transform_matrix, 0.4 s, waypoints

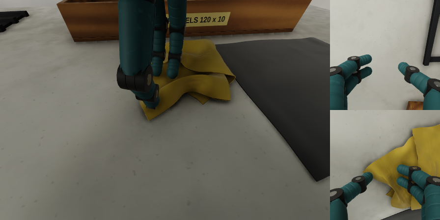R 321 -22 29, 4 -2 -100, 92 -38 5, 40, tips 0 -29 146, 12 28 147, -12 28 147. L 405 404 146, 1 0 -100, 100 1 1, 44, tips 0 31 146, 12 -30 147, -12 -30 146. Base. Head -8 48. Camera 182 -11 128, 66 -9 -74, -14 -99 0
right matrix: 0.378 0.925 0.043 0.321 0.926 -0.377 -0.017 -0.022 0.000 0.047 -0.999 0.029; gripper: 0.040; thumb: 0.000 -0.029 0.146; index: 0.012 0.028 0.147; middle: -0.012 0.028 0.147
left matrix: -0.005 1.000 0.010 0.405 1.000 0.005 0.004 0.404 0.004 0.010 -1.000 0.146; gripper: 0.044; thumb: 0.000 0.031 0.146; index: 0.012 -0.030 0.147; middle: -0.012 -0.030 0.146
base: 0.000 0.000 0.000
head: -0.139 0.839

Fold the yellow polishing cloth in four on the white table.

right matrix: 0.377 0.925 0.047 0.321 0.926 -0.376 -0.017 -0.022 0.002 0.050 -0.999 0.017
left matrix: -0.004 1.000 0.012 0.405 1.000 0.005 -0.011 0.404 -0.011 0.012 -1.000 0.146
head: -0.141 0.836
